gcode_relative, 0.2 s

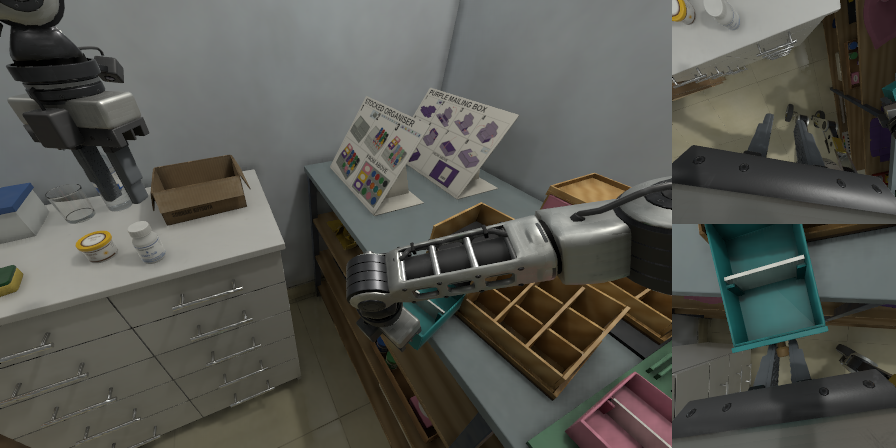R 426 -49 876, 27 -25 -93, -68 -73 0, 15. L 400 341 1158, 0 0 -100, 0 -100 0, 30. Base. Head 8 37. Camera 126 13 1347, 79 12 -61, 15 -99 0

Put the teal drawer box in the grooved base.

T1 G91 G1 X8.7 Y-0.9 Z0.7 A-0.4 B0.0 C-1.6 S0.1
